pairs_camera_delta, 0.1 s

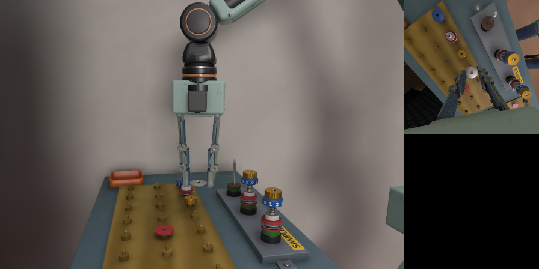R -7 79 594, -1 99 17, 100 2 -5, 33. Base. Camera 1125, 1 -99 -17

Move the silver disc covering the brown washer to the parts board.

position x=-6 y=+36 z=-2 rotation rx=-0.1 ry=-0.1 rz=+0.4 grip=-32 | base forward=+0 left=+0 turn_left=+0.0
